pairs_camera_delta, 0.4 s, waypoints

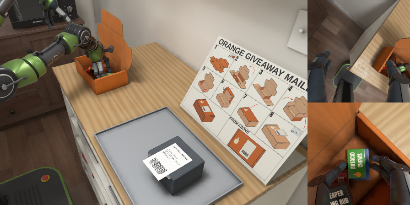R -207 -122 1103, 30 77 56, -12 61 -78, 59, tips 0 -38 146, 12 37 146, -12 38 146. L -442 -372 1188, 26 66 71, 87 16 -46, 126, tips 0 76 146, 12 -74 147, -12 -74 147. Base. Camera 624, 1 -79 -62

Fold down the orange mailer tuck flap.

R: position x=+0 y=-2 z=+3 grip=+2 thumb thumb_x=+0 thumb_y=-1 thumb_z=+0 index index_x=+0 index_y=+1 index_z=+0 middle middle_x=+0 middle_y=+1 middle_z=+0 | L: position x=+0 y=+0 z=+0 grip=-1 thumb thumb_x=+0 thumb_y=+0 thumb_z=+0 index index_x=+0 index_y=+0 index_z=+0 middle middle_x=+0 middle_y=+0 middle_z=+0 | base forward=+0 left=+0 turn_left=+0.0
